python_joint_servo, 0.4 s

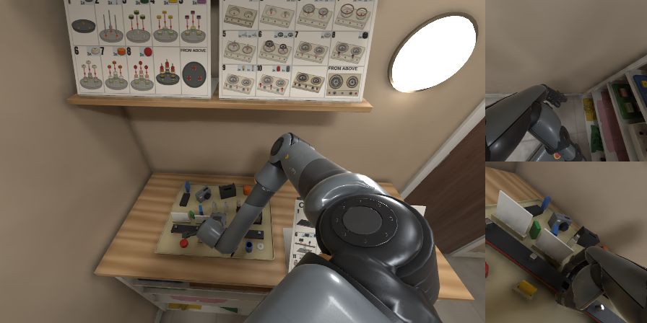R joints 62 48 -118 101 24 -69 149, 485 -218 905, 0 0 -100, 72 -70 0, 28, tips 16 24 123, 25 68 125, 6 69 124, -13 41 59. L joints -28 6 10 75 60 -35 20, 246 303 725, 26 -76 -60, -49 -64 59, 96, tips 17 13 122, 29 -106 123, 6 -107 125, -18 -107 121. Torso joints 892. Base. Head -40 42. Camera 115 -54 1653, 57 -48 -67, -64 -77 0
right.servo_j([1.078, 0.843, -2.065, 1.768, 0.417, -1.212, 2.606])
right.gripper.move(0.028)
right.move_thumb(0.016, 0.024, 0.123)
right.move_index(0.025, 0.068, 0.125)
right.move_middle(0.006, 0.069, 0.124)
right.move_ring(-0.013, 0.041, 0.059)
left.servo_j([-0.488, 0.106, 0.167, 1.302, 1.056, -0.608, 0.345])
left.gripper.move(0.096)
left.move_thumb(0.017, 0.013, 0.122)
left.move_index(0.029, -0.106, 0.123)
left.move_middle(0.006, -0.107, 0.125)
left.move_ring(-0.018, -0.107, 0.121)
torso.move(0.892)
base.move(0.000, 0.000, 0.000)
head.move(-0.697, 0.732)

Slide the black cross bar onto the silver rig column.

right.servo_j([1.089, 0.863, -2.058, 1.800, 0.422, -1.225, 2.598])
right.gripper.move(0.013)
right.move_thumb(0.021, 0.055, 0.112)
right.move_index(0.023, 0.050, 0.119)
right.move_middle(0.006, 0.053, 0.118)
right.move_ring(-0.013, 0.042, 0.056)
left.servo_j([-0.488, 0.106, 0.168, 1.301, 1.057, -0.608, 0.343])
